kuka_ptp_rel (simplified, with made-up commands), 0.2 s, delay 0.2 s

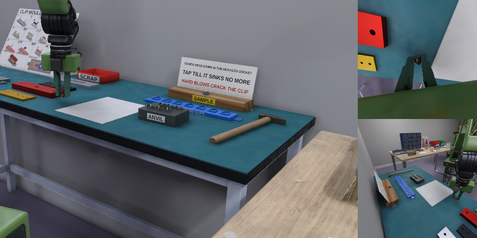R joints -16 41 105 0 34 8, 811 222 21, 0 0 -100, 16 -99 0, 19. Torso joints 555. Camera -232 -471 338, 92 26 -30, 29 -96 5

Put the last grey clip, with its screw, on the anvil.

PTP_REL {A1 3.28, A2 -0.97, A3 1.15, A4 0.20, A5 -0.31, A6 -12.75}
GRIP(16.9)
